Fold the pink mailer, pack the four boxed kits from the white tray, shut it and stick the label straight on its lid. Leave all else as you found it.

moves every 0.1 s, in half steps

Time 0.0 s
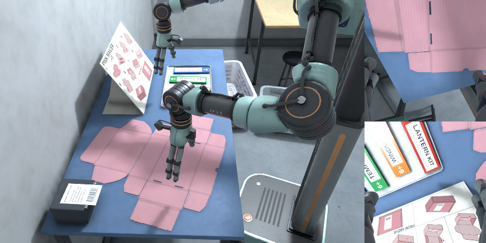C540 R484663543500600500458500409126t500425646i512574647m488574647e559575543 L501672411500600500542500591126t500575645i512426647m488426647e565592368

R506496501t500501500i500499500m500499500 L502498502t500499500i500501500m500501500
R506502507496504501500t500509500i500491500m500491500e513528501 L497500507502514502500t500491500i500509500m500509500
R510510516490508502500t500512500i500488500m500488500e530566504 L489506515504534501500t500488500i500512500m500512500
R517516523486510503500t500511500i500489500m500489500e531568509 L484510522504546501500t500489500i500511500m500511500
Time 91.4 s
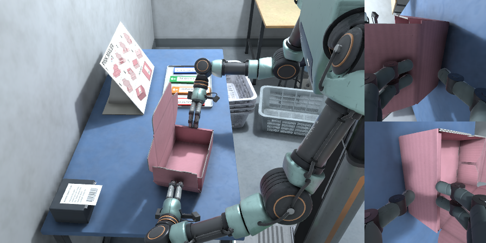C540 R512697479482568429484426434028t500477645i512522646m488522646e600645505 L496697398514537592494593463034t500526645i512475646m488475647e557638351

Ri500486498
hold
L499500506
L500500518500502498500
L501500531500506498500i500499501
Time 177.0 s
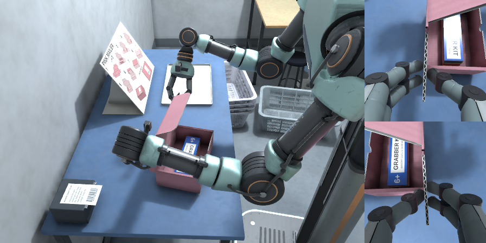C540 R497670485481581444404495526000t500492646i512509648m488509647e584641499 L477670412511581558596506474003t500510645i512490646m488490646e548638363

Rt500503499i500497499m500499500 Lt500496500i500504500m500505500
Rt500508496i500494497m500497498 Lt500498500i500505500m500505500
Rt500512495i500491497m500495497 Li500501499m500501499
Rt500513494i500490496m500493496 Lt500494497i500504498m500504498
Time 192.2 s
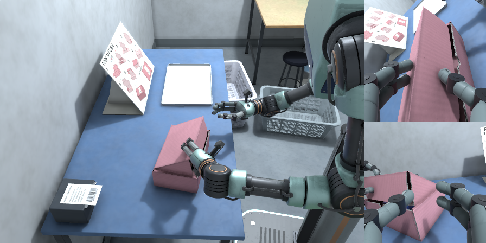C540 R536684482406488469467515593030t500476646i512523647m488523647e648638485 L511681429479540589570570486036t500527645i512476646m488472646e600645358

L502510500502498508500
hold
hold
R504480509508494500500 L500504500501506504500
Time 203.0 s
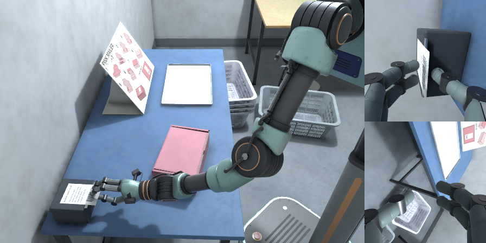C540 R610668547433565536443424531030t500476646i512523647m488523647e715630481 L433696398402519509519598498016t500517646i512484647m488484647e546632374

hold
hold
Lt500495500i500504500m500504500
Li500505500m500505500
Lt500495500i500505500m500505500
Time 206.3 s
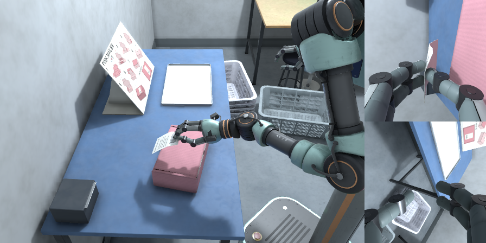C540 R610668547433564536443424531030t500476646i512523647m488523647e715630481 L501671438408533520533594492000t500508645i512493646m488493647e602631366

L560500540
L520500516502504500500
L500502502
hold
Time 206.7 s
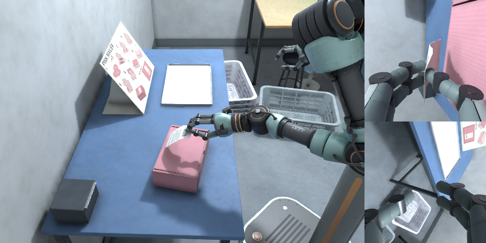C540 R611668547433564536444423531030t500476646i512523647m488523647e715630481 L508671444409534523533594492000t500508645i512493646m488493647e614630374

hold
hold
L504512499
L503526497500502500500
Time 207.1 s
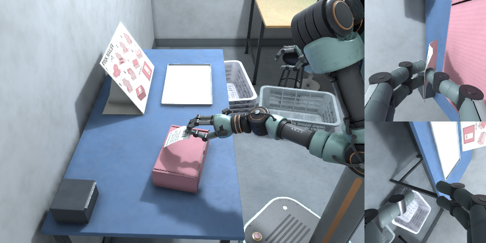C540 R611668547433564536443424531030t500476646i512523647m488523647e715630481 L509672443409534523533594492000t500508645i512493646m488493647e613630374

L502532498
L500532498
L503528497499500496500
L507522496498500492500
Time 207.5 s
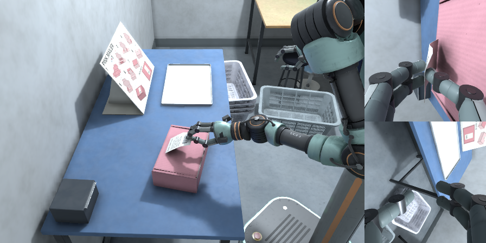C540 R610668547433564536443424531030t500476646i512523647m488523647e715630481 L509679443409535524534594491000t500508645i512493646m488493647e612631374

L510522498497500488500
L510522498497500486500
L507522496497500486500
L507522496495500487500
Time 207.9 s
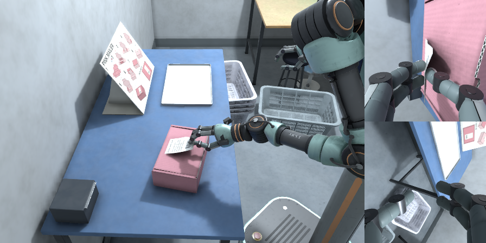C540 R611668547433564536443424531030t500476646i512523647m488523647e715630481 L511684442413543523542590489000t500508645i512493646m488493647e612631374

L505520497495500485500
L506516499496500482500
Li500502498m500501499
hold
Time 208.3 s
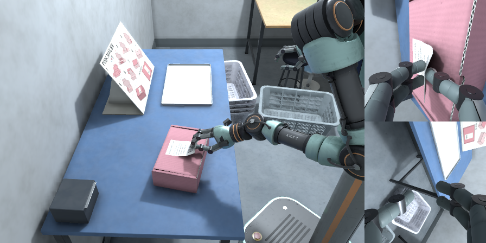C540 R610668547433564536443424531030t500476646i512523647m488523647e715630481 L512688442418553522551585487000t500508645i512493646m488493646e611631373

L500500500
hold
L500498498500500498500t500499500i500502500m500501500
L498496498497500488500i500501500
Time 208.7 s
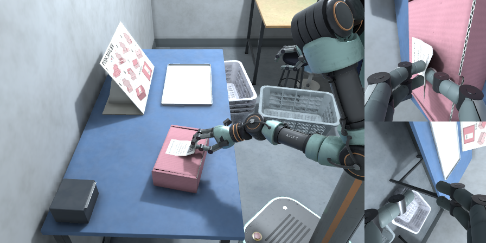C540 R611668547433564536443424531030t500476646i512523647m488523647e715630481 L512688442418553521551585486000t500507645i512493646m488493646e610631373

L496494499496500480500t500501500i500499500m500499500
L494494501494500475500t500502500i500498500m500498500
L492496502491500471500t500504500i500496500m500496500
L490498502491500471500t500505500i500495500m500495500
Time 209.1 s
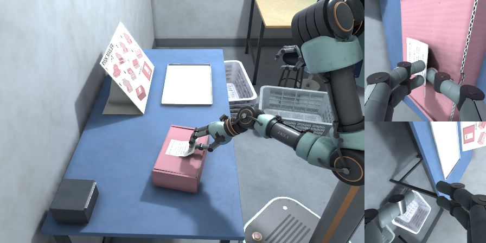C540 R611668547433564536443424531030t500476646i512523647m488523647e715630481 L512687442429567519565574483001t500509645i512491646m488491646e603633371

L490498502493500471500t500514500i500487500m500488500
L490498502493500471500t500525499i500480501m500481500
L490498502491500469500t500527498m500482500
L490498502491500467500t500522498
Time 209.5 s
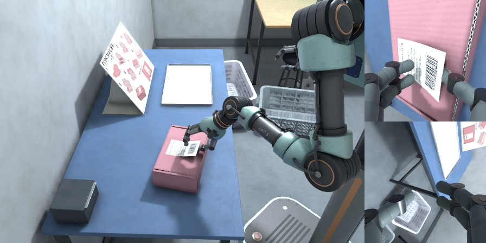C540 R610668547433564536443424531030t500476646i512523647m488523647e715630481 L510688442445582514580557479040t500531645i512474647m488475647e587636369

L488500503493500469500t500513498i500495500
L488502503493500469500t500506499
L488504503491500467500t500501500
L488504503491500467500t500497501i500499500
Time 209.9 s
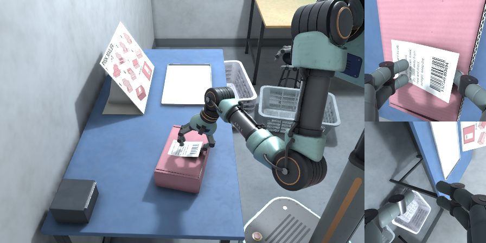C540 R610668547433564536443424531030t500476646i512523647m488523647e715630481 L508689443466594509591535476057t500543643i512470647m488469646e568636369

L488504503491500467500t500495502
L488504503492500467500t500493502
L490506502492498467500t500493501
L492508502491500467500t500493501
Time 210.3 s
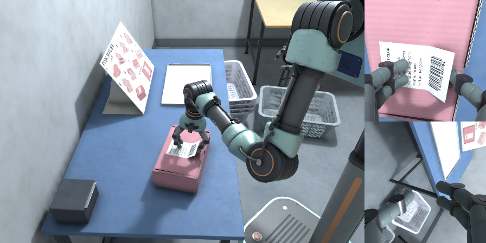C540 R610668547433564536443424531030t500476646i512523647m488523647e715630481 L506690443491600502596510475051t500537645i512469647m488469646e554636375

L494506501491500469500t500494500
L496504501496500480500t500494500
hold
Lt500496500
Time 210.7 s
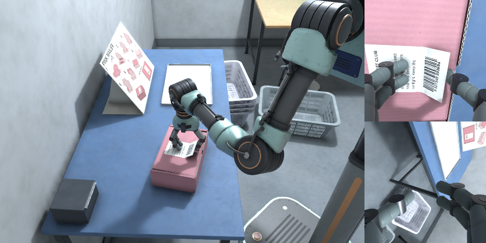C540 R610669547433565536443424531030t500476646i512523647m488523647e715630481 L506691444506600499597494475046t500532646i512469647m488469646e549636380

hold
Lt500498500
L504500499t500509500i500491500m500491500
L508500498t500519500i500484500m500484500
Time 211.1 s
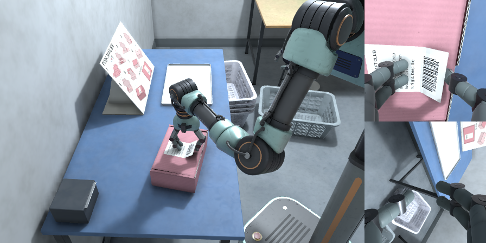C540 R610668547433564536443424531030t500476646i512523647m488523647e715630481 L506691443505600499597495475046t500531646i512468647m488468647e549636380

L510500498t500522500i500483500
L511500495t500520499i500484500m500487500
L511500495t500515498i500487499m500490500
L507500496t500501499i500490499m500492499
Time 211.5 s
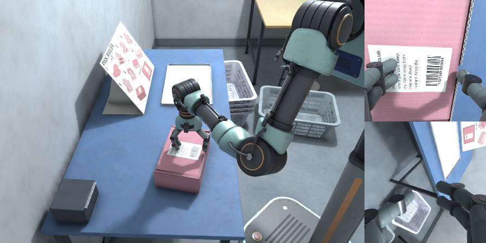C540 R610668547433564536443424531030t500476646i512523647m488523647e715630481 L508691443505600499597495475084t500554645i512452646m488453647e550636379

L505502497t500495500m500495499
L505500497i500502501m500497500
L507500496t500496501i500505501
L508500498i500507501m500501501
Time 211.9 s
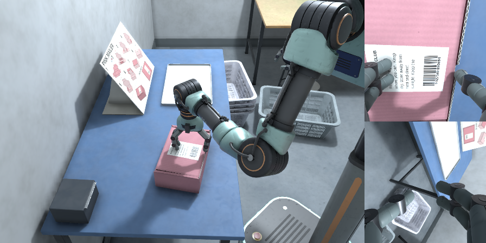C540 R610668547433565536443424531030t500476646i512523647m488523647e715630481 L509691443505600499597495475084t500549645i512448646m488448646e551636378

L508500498i500507501m500504501
Li500506501m500505501
L503500497i500505500m500505500
L503500497m500505500
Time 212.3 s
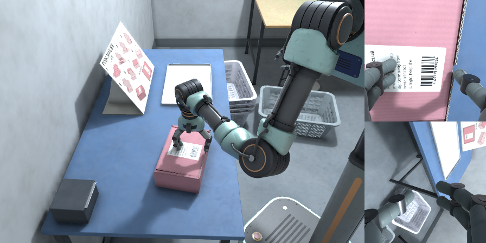C540 R610668547433564536443424531030t500476646i512523647m488523647e715630481 L510691443505600499597495475079t500548646i512454647m488451647e551636378

Lm500504500
Li500501500m500503500
Li500499500
L498494500500498502500i500498500
L490486502501498506500i500497500
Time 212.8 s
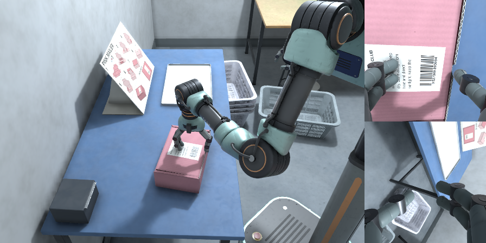C540 R610668547433565536443424531030t500476646i512523647m488523647e715630481 L510691443504600499597496475076t500548646i512455647m488455646e551636377

L477482505502498508500m500499500
L463488510
L467500509501500504500m500498500
L480508504500500502500
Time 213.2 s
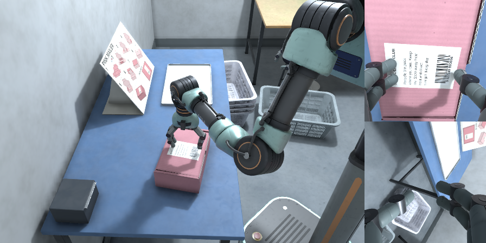C540 R610668547433565536443424531030t500476646i512523647m488523647e715630481 L503689444500600500597500476078t500548646i512453647m488454647e548635379

L494514501
L502514500
L504510499
hold
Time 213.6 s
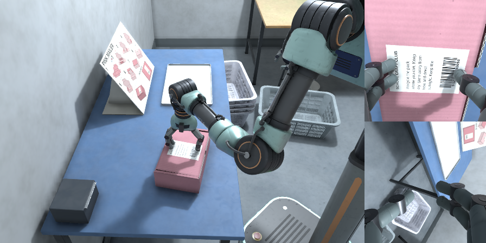C540 R610668547433564536443424531030t500476646i512523647m488523647e715630481 L502691445500600500597500476078t500548646i512453646m488453646e549636380

hold
hold
L500488498
L502468498
